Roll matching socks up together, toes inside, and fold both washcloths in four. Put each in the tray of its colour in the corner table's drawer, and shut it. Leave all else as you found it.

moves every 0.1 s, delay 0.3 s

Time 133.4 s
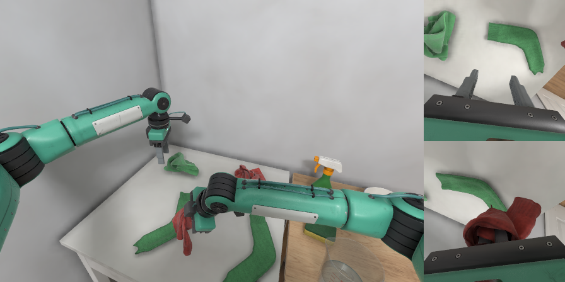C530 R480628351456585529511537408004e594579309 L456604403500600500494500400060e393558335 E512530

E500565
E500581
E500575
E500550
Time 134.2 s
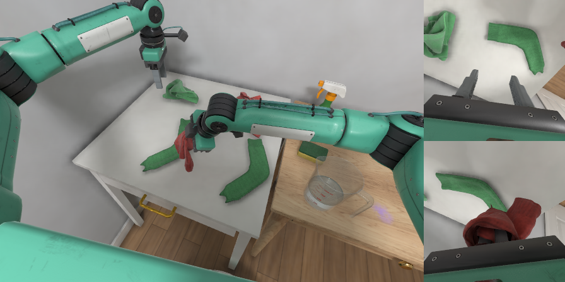C550 R481621356456585529511537408004e595572314 L456597408500600500494500400060e393551340 E512550

hold
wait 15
R501497499503496499500
R502494499507491498500
R502492498511485498500
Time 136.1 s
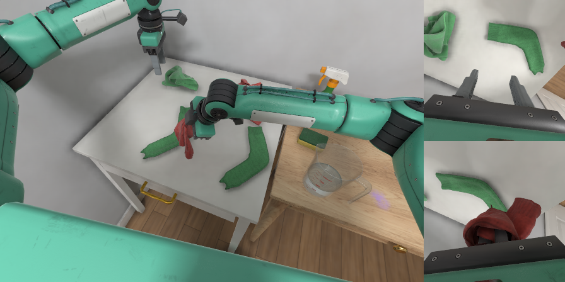C552 R481620356456585529511537408004e595571314 L456596408500600500494500400060e393550340 E512552

R503490498514480498500
R504488498519476497500e512488497
R504486498522472495500
R503485498524471494500
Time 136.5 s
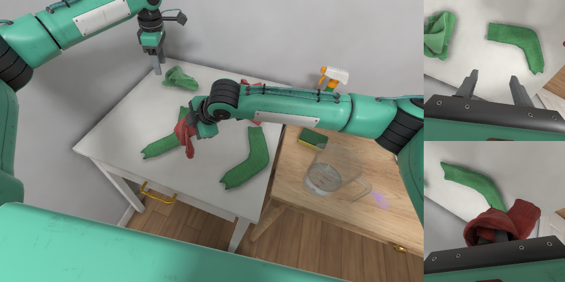C552 R481618356453582531527547416004e596570314 L456596408500600500494500400060e393550340 E512552

R504485498525471494500
R504485498526472494500e514484495
R504484497526472494500e513482495
R503484497527473493500e510480496
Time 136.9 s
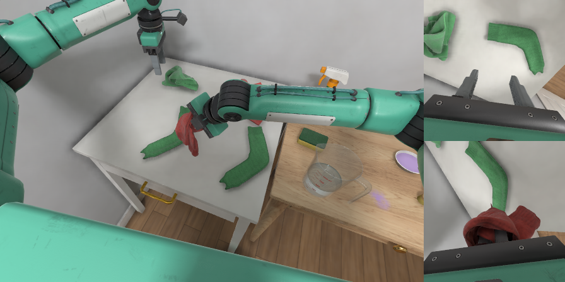C552 R482613356445575537559566453004e602564312 L456596408500600500494500400060e393550340 E512552

R504486497528474492500e510480496
R503486497528475492500e508478496
R504486497528475491500e506476496
R503489497528476489500e503474497
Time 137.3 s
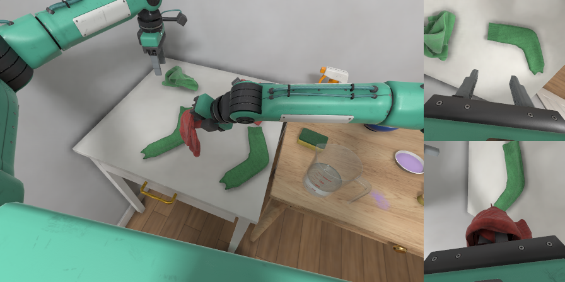C552 R484607355437566541574567507004e607557310 L456596408500600500494500400060e393550340 E512552

R502491497528476488500
R502491497527477487500
R502491496527477486500
R502493496528477485500
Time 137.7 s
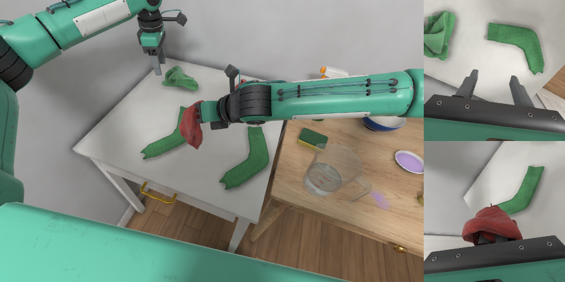C552 R485602354431559542571542557004e610547308 L456596408500600500494500400060e393550340 E512552

R502493496528477485500
R502493496528478486500
R501493496528478486500e491475497
R502494497528478485500e490476497
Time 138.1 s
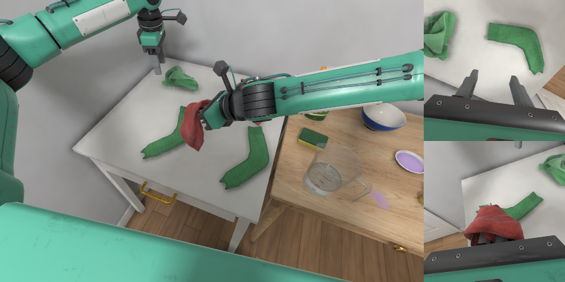C552 R485599354429557542550498587004e608534307 L456596408500600500494500400060e393550340 E512552

R502493497528479485500e491478497
R502493497529479486500e493482497
R502494497529479486500
R502494496528478486500
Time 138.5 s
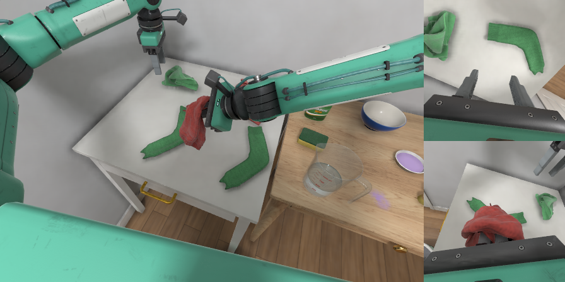C552 R486596353428556541515454588004e605523306 L456596408500600500494500400060e393550340 E512552

R501493496528479486500
R502493496529479486500
R502493496529479486500
R502493497529479486500
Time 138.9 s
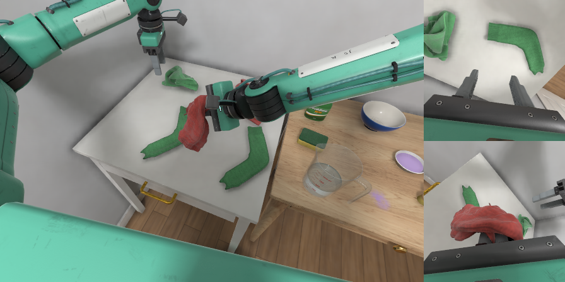C552 R486594352427554541477423560004e602516304 L456596408500600500494500400060e393550340 E512552

R502493497529480486500
R502493497530480486500
R502493497530480486500
R502494496529480486500
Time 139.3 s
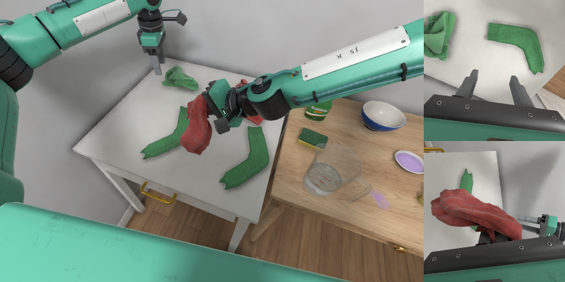C552 R487592351426553541447416512004e601511302 L456596408500600500494500400060e393550340 E512552

R501493496529480486500
R501493496530480486500
R502493497530480486500
R502493497530480486500
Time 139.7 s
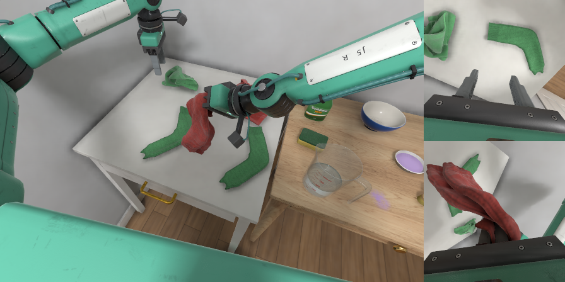C552 R487589350425551541435435461004e599506300 L456596408500600500494500400060e393550340 E512552

R502493497530481486500
R502493496530481486500
R502493496530481486500e491488495
R502494496530481486500e490487494
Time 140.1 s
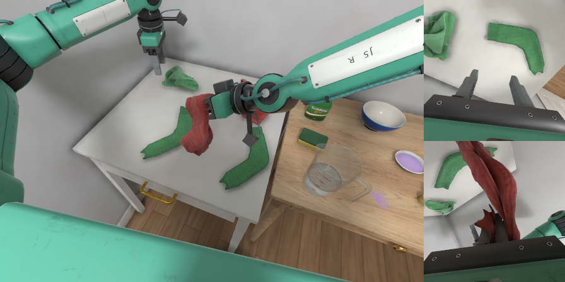C552 R488587349423550541443476422004e597501298 L456596408500600500494500400060e393550340 E512552

R501494496530481487500
R501494497526484488500
R502495497522487490500
R502496497516490493500
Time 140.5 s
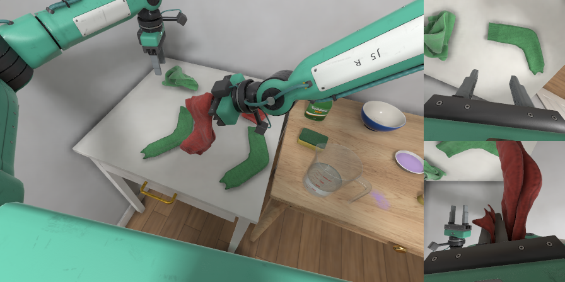C552 R488584348422548541468525409004e593495296 L456596408500600500494500400060e393550340 E512552

R501497497512493495500
R501498499506496497500
hold
hold
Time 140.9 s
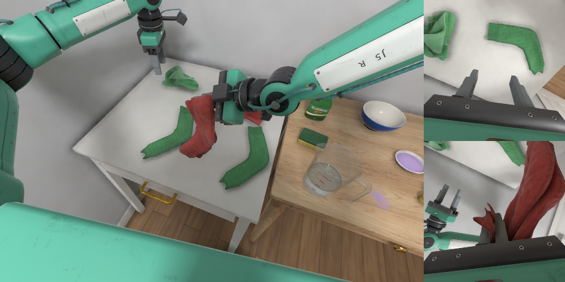C552 R489582347422547540489553416004e589490293 L456596408500600500494500400060e394550340 E512552

hold
hold
hold
R500499498501500500500
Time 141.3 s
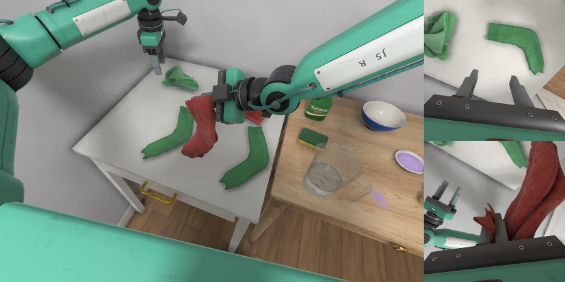C552 R489582347422547540492556418004e589489293 L456596408500600500494500400060e393550340 E512552

hold
hold
hold
hold
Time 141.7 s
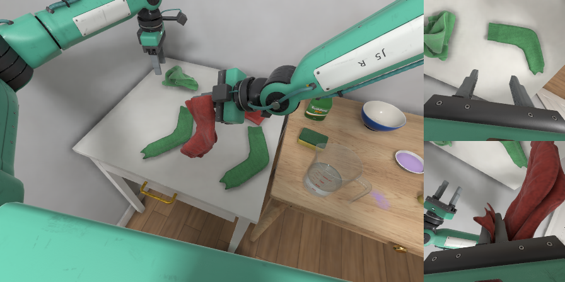C552 R489582347422547540492557418004e588489293 L456596408500600500494500400060e393550340 E512552

hold
hold
hold
hold
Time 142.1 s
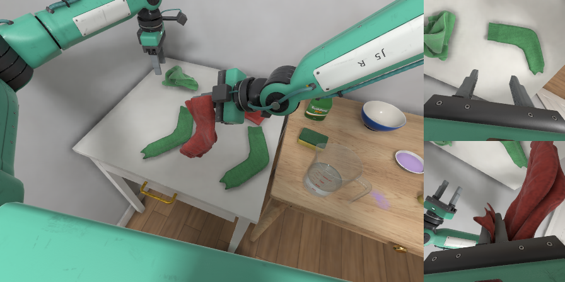C552 R489582347422547540492557418004e588489293 L456596408500600500494500400060e393550340 E512552

hold
hold
hold
hold
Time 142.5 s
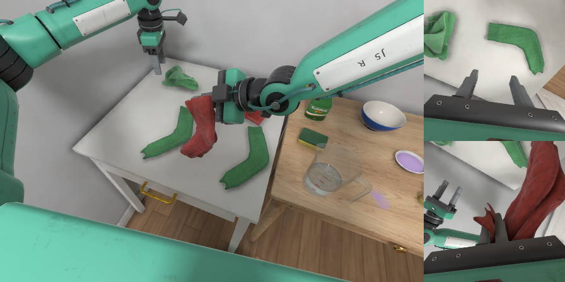C552 R489582347422547540492557418004e588489293 L456596408500600500494500400060e393550340 E512552

hold
hold
hold
hold
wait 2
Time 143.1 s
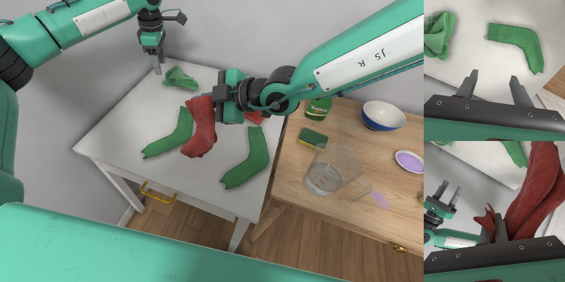C552 R489582347422547540492557418004e588489293 L456596408500600500494500400060e393550340 E512552

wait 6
R502502496
R504505492501498500500
R505509488501497500500
R506513485501497500500e513515508
R507518482502496500500e517520510
R509522483503494499500e523528512
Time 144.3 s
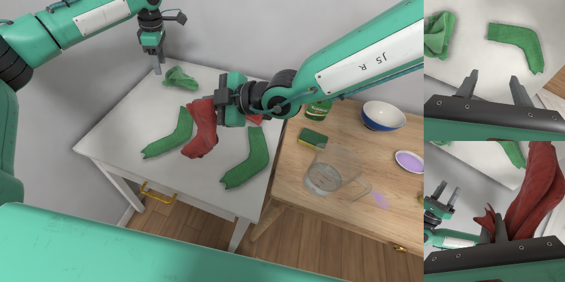C552 R490584345421547539494558418004e588489293 L456596408500600500494500400060e394550340 E512552

R509526490504493497500e529538515
R508527500504493496500e527541516
R508527508505493496500e522541514
R507526513505493496500e520541512
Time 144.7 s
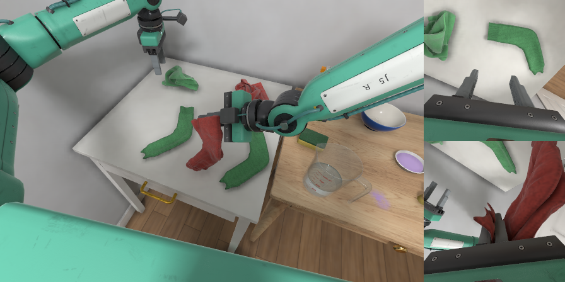C552 R492592339419547535500560420004e594496296 L456596408500600500494500400060e394550340 E512552

R506523517506493496500
R506520519506493496500e537566506
R507518520506494496500e549591499
R509517522506495496500e541597494
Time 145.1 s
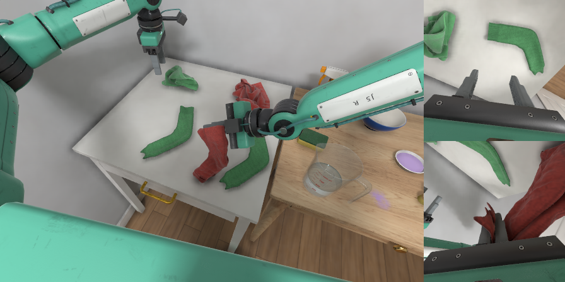C552 R495604343418549530512565425004e604512301 L456596408500600500494500400060e393550340 E512552

R510517522506495497500e525582493
R507518520506494497500e511564494
R506518521506493497500e501551497
R506518522506493496500e496541499
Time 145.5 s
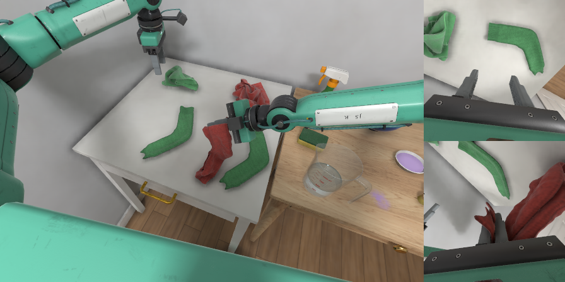C552 R498612353419552527523570432004e619543302 L456596408500600500494500400060e393550340 E512552

R505517523506494496500e493535500
R505517523506494496500e489531502
R504517524506493497500e485529504
R501515525506492497500e482525506
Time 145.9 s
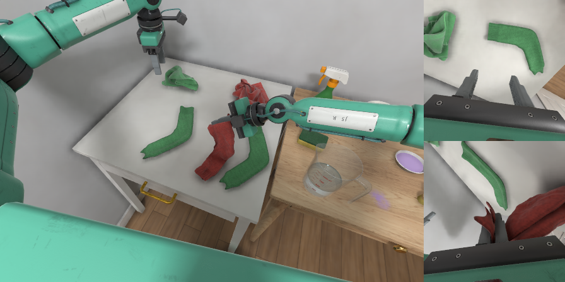C552 R501620363419554523533574441004e621565300 L456596408500600500494500400060e393550340 E512552

R500515525506492497500e479522508
R499514525506492497500
R499514525506492497500
R499514525506492497500
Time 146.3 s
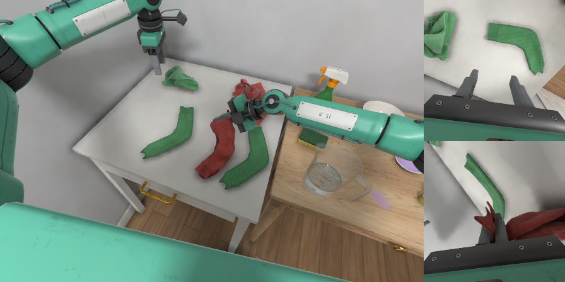C552 R502627374419556519542577451004e616577301 L456596408500600500494500400060e393550340 E512552

R500513526505492497500
R500513526505492497500
R500512523505493497500
R500511518505495497500
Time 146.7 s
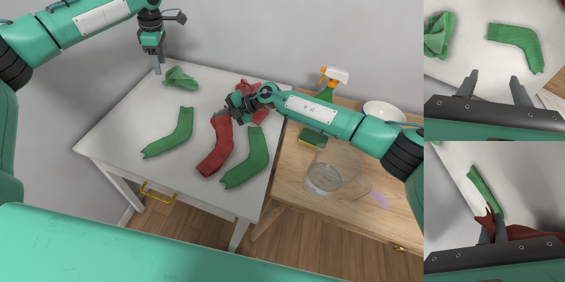C552 R502634385420558514551578463004e606584305 L456596408500600500494500400060e393550340 E512552

R500507514504496498500
R500505510503497499500
R500502505502498499500
hold
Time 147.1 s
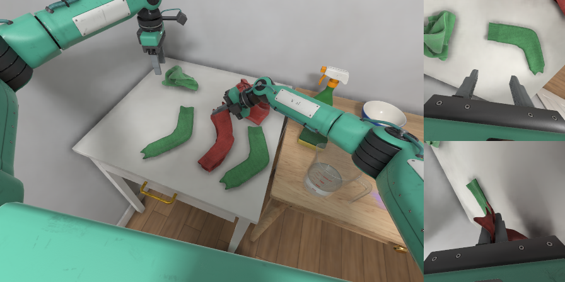C552 R502639394421561510557578474004e594588309 L456596408500600500494500400060e393550340 E512552

hold
hold
hold
hold
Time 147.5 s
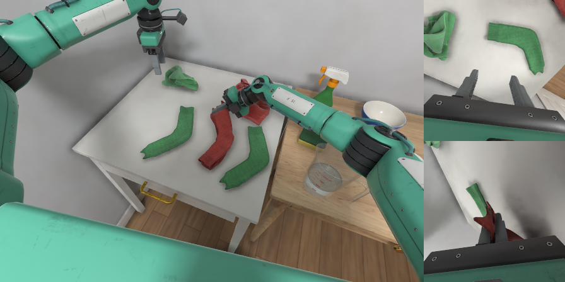C552 R502640397422561509558578477004e589588311 L456596408500600500494500400060e393550340 E512552

hold
R502498499
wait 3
R500499498500500500530
hold
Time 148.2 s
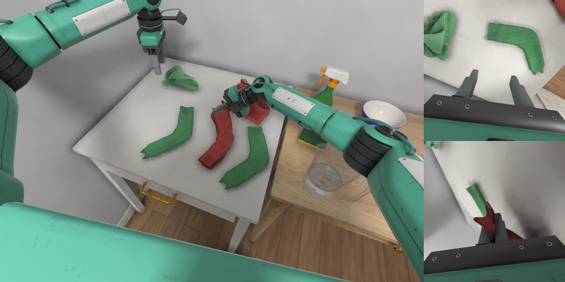C552 R502640397422561509558578477004e589588311 L456596408500600500494500400060e393550340 E512552

hold
hold
hold
hold
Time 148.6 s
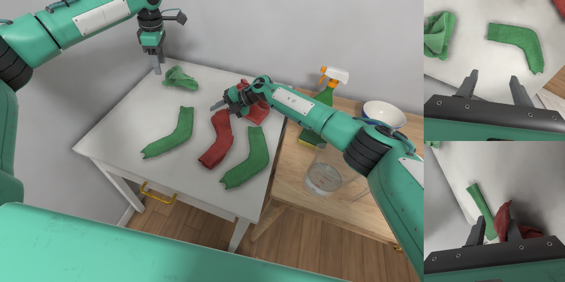C552 R502640397422561509558578477034e590588311 L456596408500600500494500400060e393550340 E512552

hold
R503497501
R507495504
R512491507500501501500
R516487509500502501500
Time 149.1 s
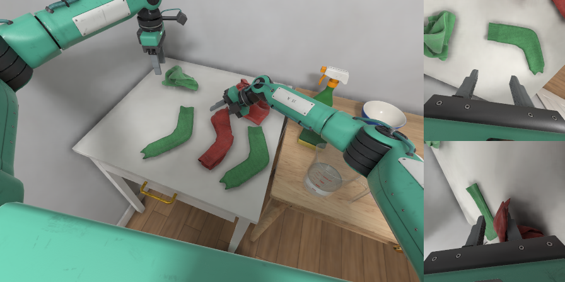C552 R502640397422561509558578477034e589588311 L456596408500600500494500400060e393550340 E512552

R520481506500503501500
R523474502500504501500
R524470497501505502500
R522469493502504502500
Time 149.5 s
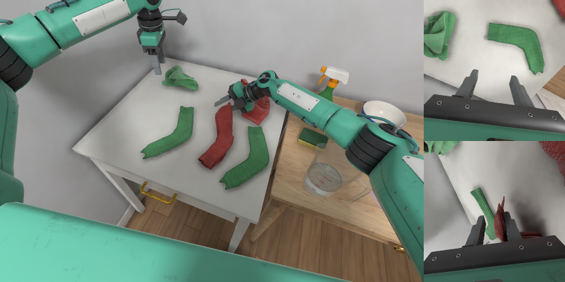C552 R507636400421561510557578475034e590587311 L456596408500600500494500400060e393550340 E512552

R520470488504503501500e532485489
R517469485506503500500e533483488
R516469482508502499500
R514470480508501499500
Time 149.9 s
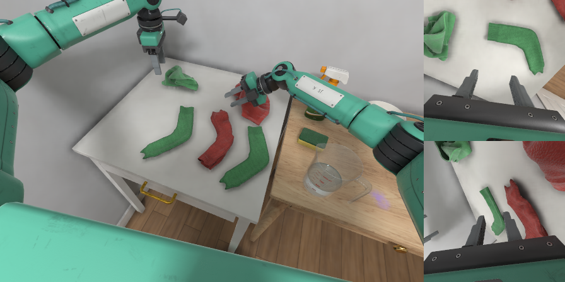C552 R517624399421559516554580473034e602582308 L456596408500600500494500400060e393550340 E512552

R514470480508501499500
R514470480508502499500
R515470480508502499500
R515470480508501499500
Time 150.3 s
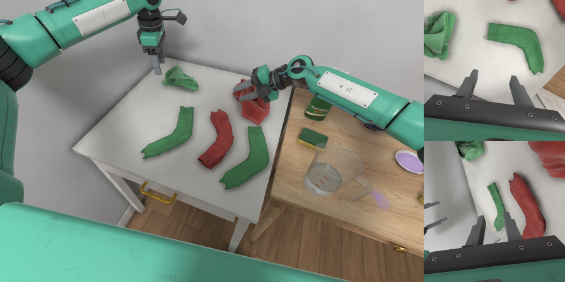C552 R523612391422558525555582481034e617575301 L456596408500600500494500400060e393550340 E512552

R514471480508501499500
R514470480508501499500
R514470480508501499500e520483481
R514469480509502499500
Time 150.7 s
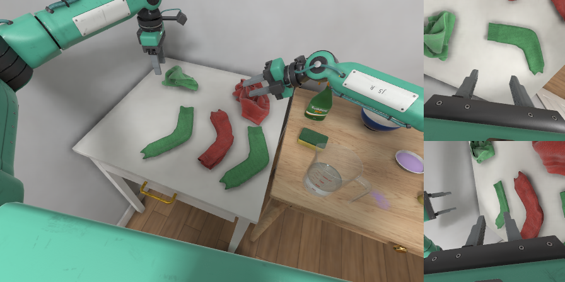C552 R529599383424556534556582489034e629568293 L456596408500600500494500400060e393550340 E512552

R512473482508502499500
R510478484506501499500
R508482488504500499500
R506487491503500500500
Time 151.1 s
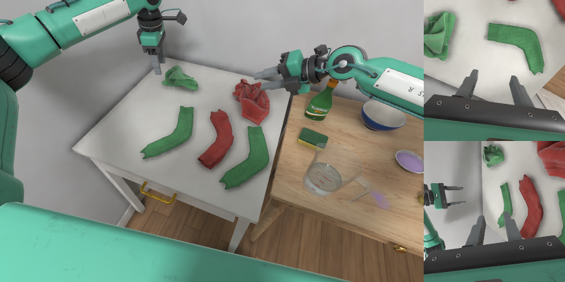C552 R535587375427552543557582498034e638560284 L456596408500600500494500400060e393550340 E512552

R503492495502500500500
hold
R500498498
hold
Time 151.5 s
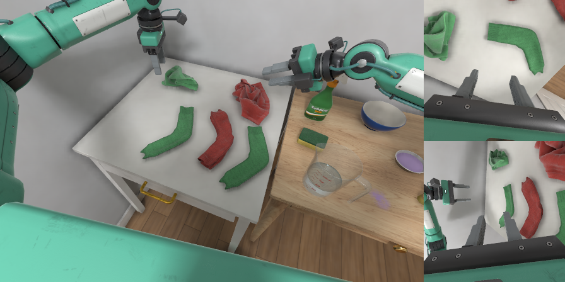C552 R538580371427550547558582502034e642556278 L456596408500600500494500400060e393550340 E512552

R500499499
hold
L500499498500499500496
L502500496500497500500
L504502494500494500496
L507504492500490500500e501501500
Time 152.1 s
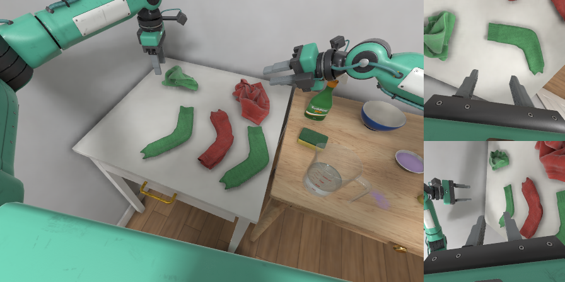C552 R538580371427550547558581503034e643556277 L456596408500600500494500400060e393550340 E512552

L509506489500487500500e502501501
L511508486500484500500e500504500
L512509484500482500500e502504501
L513509484500481500500
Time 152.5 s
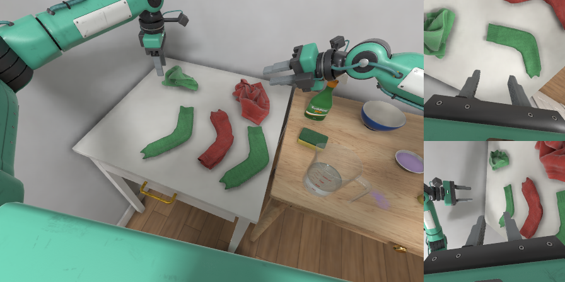C552 R538580371427550547558581503034e643556277 L457597406500600500503500400053e393551340 E512552

L513510484500481500497
R500497499 L514508484501481499500
L513510483500481500500
L513509483500481500500
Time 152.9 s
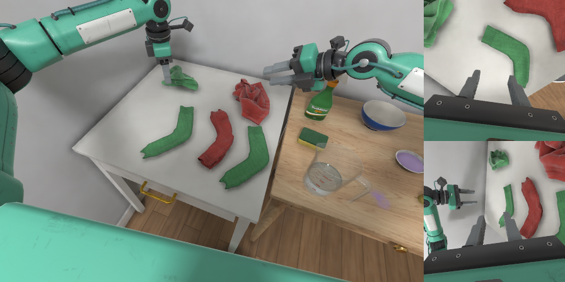C552 R538580371427550547558581503034e643556277 L462601400499600500528500404053e392551340 E512552

L513509484500482500500
L513509484500481500500
L513509484500481500500
L513509484500481499500
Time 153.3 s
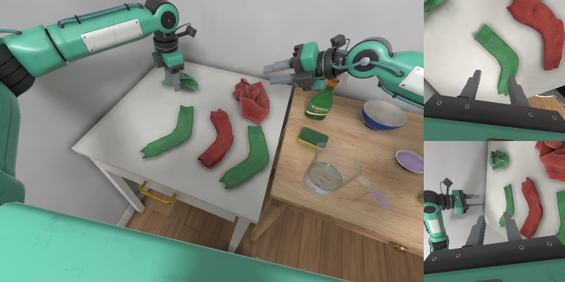C552 R538579371427550547558581503034e643556277 L468605394500600500554500416050e393553340 E512552

L513509484500481499500e506503503
L513510484500481500500
L513510483500481500500
L513510483500481500500
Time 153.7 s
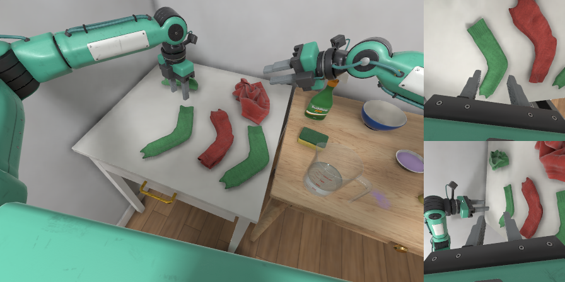C552 R538579371427550547558581503034e643556277 L473609387500600500575500434050e393556341 E512552

L512509484500481500500
L511510484500481500500
L510511483500481500500
L510511483500481500500
